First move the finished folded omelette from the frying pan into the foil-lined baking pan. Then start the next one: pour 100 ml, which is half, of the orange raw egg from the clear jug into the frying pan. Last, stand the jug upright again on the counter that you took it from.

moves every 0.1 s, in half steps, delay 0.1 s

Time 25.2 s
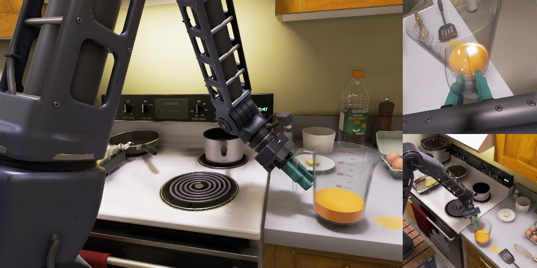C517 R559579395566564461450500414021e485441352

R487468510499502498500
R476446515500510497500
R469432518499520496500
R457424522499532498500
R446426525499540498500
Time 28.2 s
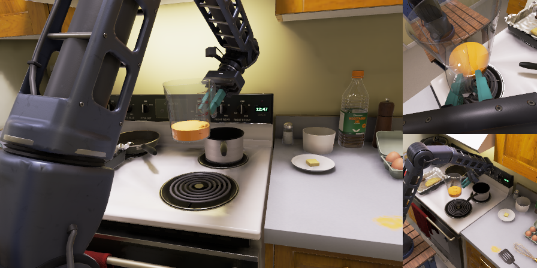C517 R501544440447565445429501570021e485449371

R500498567498546501500
R503500568498546501500
R506500568498546501500
R507500570498548501500
R508500571500548500500
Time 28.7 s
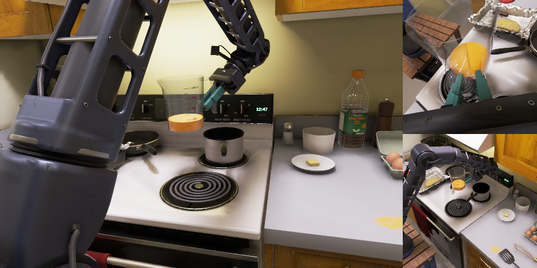C517 R500543455431565467458501591021e488451374

R508502574500546497500
R505504574501546494500
R502508573500544490500
R496512572502544486500
R488518571501542482500
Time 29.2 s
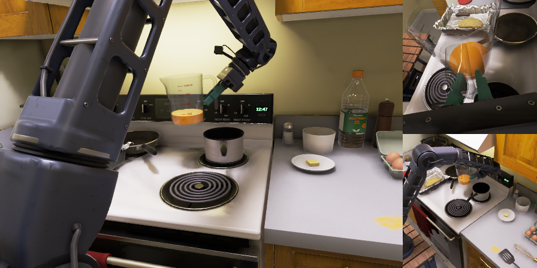C517 R501544471427568494492501600021e488452376

R482522566499542478500
R471526559495538476500
R464528552494536475500
R458532544493534473500
R453534535492534469500
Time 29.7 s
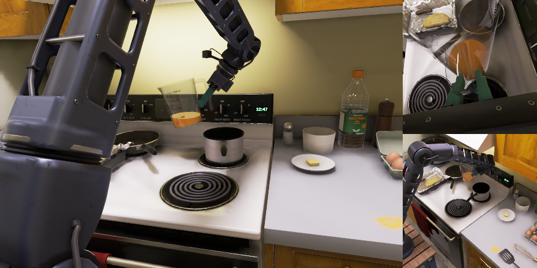C517 R496549485441580513523501597021e479450376

R450536530488530467500
R450532527488524467500
R464522519490514477500
R482510509
hold
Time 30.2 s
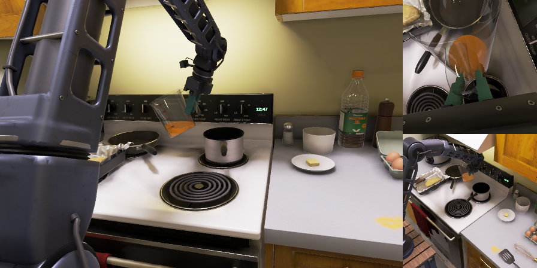C517 R486556492465592516542500591021e466448377

hold
R500498500502500503500
hold
hold
R478506511493500488500
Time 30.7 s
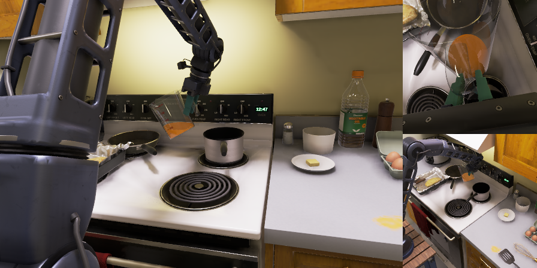C517 R486557492466593516543500590021e465448377

R458514521485500474500
R440518527483500463500
R445514526481500462500
R450508523484500465500
R457506522485500469500
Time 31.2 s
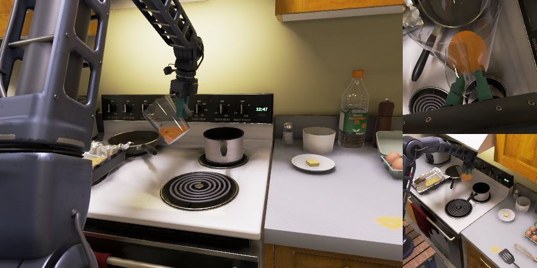C517 R478560496484599507543500590021e455450382

R469500515490500477500
R477500510494500485500
R489498506497500492500
hold
hold
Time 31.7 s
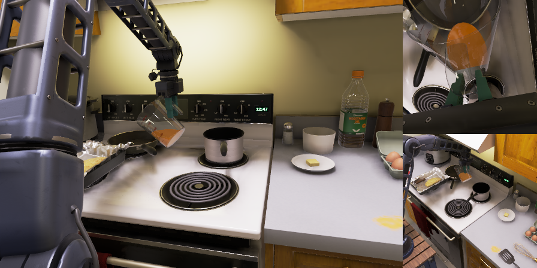C517 R471561499502600499543500590021e445453387

hold
hold
R491494502494500492500
R482490506490500483500
R470486513485498474500
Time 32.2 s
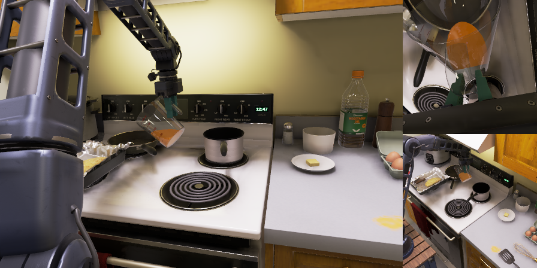C517 R471561499503600498543500590021e445454388

R468480517483498468500
R462476519484500465500
R458472521483500463500
R456472521484500465500
R457472522485500466500
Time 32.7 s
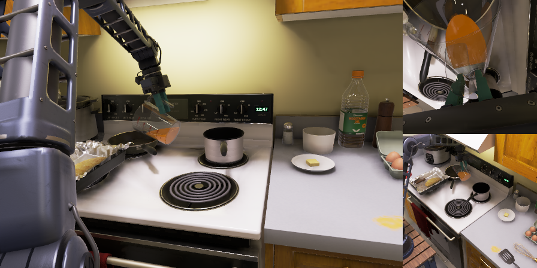C517 R464557503528595486543501590021e432460394

R460474520486500468500
R463476517487500472500
R468480514489500478500
R477484512492500483500
R486490508
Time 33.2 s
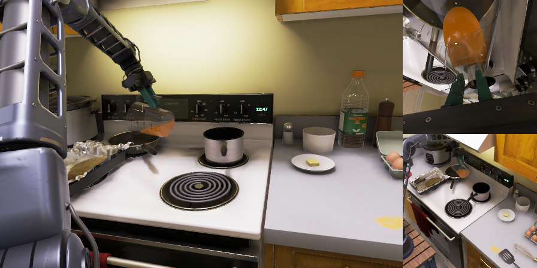C517 R455552507549584476543501590021e420468400

hold
hold
hold
R499498498499500498500
hold
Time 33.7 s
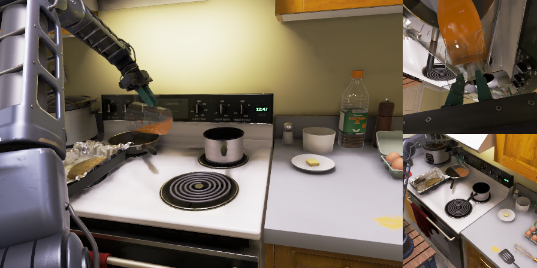C517 R454551508552581474543501590021e418470402

hold
hold
hold
hold
hold
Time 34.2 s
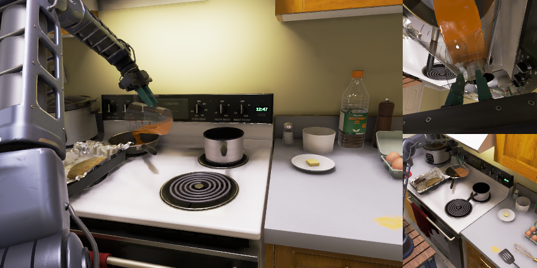C517 R453551508553581474543501590021e418471402

hold
hold
hold
hold
hold
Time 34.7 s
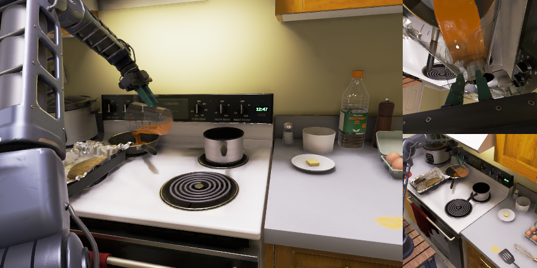C517 R453551508553581474543501590021e418471402

hold
hold
hold
hold
hold
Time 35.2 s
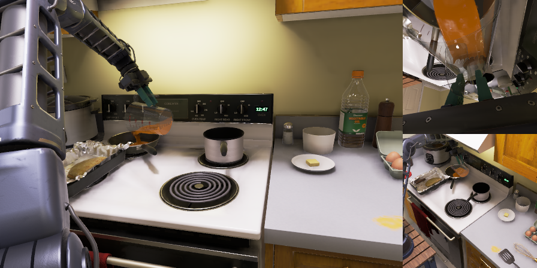C517 R453551508553581474543501590021e418471402

hold
hold
hold
hold
hold
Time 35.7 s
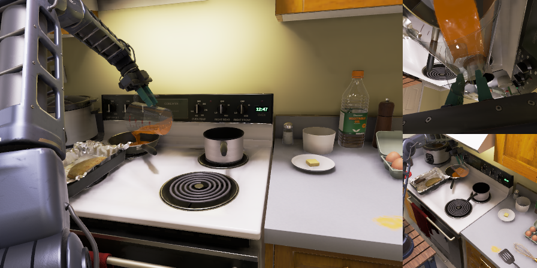C517 R453551508553581474543501590021e418471402

hold
hold
hold
hold
hold
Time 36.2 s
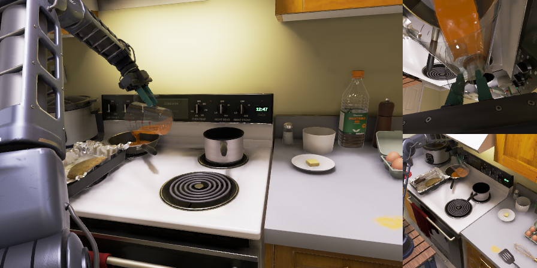C517 R453551508553581474543501590021e418471402

hold
hold
hold
hold
hold
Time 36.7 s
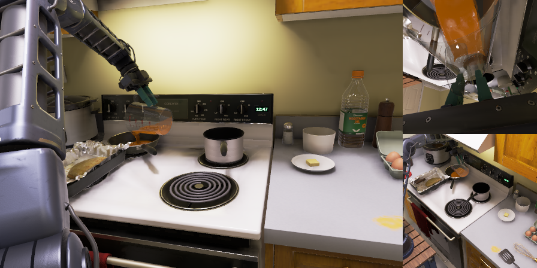C517 R453551508553581474543501590021e418471402

hold
hold
hold
hold
hold
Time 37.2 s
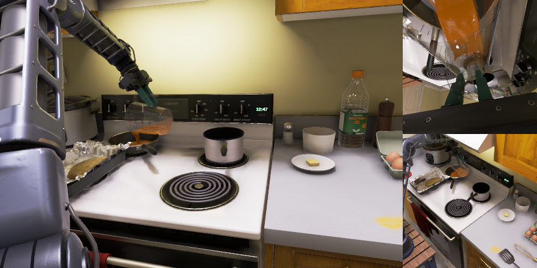C517 R453551508553581474543501590021e418471402

hold
hold
R504500499502500503500
R518510491506500515500
R538522481514500529500
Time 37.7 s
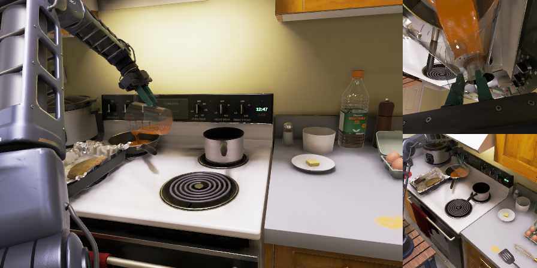C517 R453551508552581474543501590021e418470402

R551528475519500538500
R553528473521500542500
R549528476519500543500
R546526478519500543500
R540524480519500543500
